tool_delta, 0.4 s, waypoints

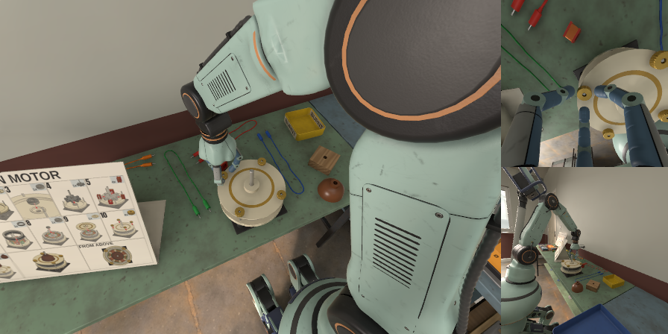R -79 505 337, 1 100 -1, 84 -1 -54, 35, tips 0 -26 147, 22 13 147, -22 13 147. Base. Head -25 55. Camera 623, 0 82 57, 100 0 0

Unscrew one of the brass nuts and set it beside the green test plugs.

R500500513500500500499t500500500i500500500m500500500 B500500500 E499500
